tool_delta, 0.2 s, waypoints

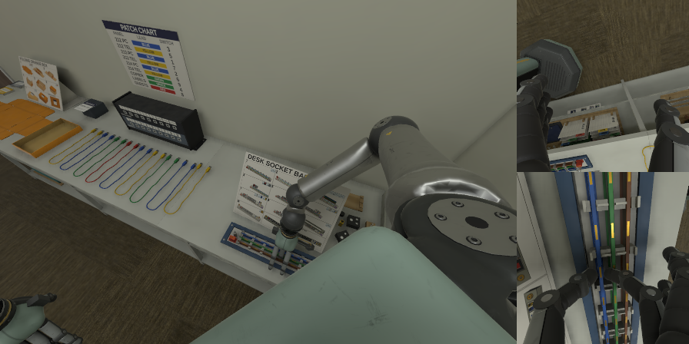R 100 807 271, -5 99 -10, -41 -11 -91, 7, tips 0 -16 145, 23 79 144, 0 9 145, -23 79 144. L -504 629 32, 1 100 0, -71 1 70, 126, tips 0 76 145, 23 -74 147, 0 -74 147, -23 -74 147. Base. Head -30 50. Camera 839, 0 77 64, 100 0 0

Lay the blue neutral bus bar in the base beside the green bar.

R500500498500500500503t500501500i500505498m500503500r500505498 L500500500i500500500m500500500r500500500 B500500500
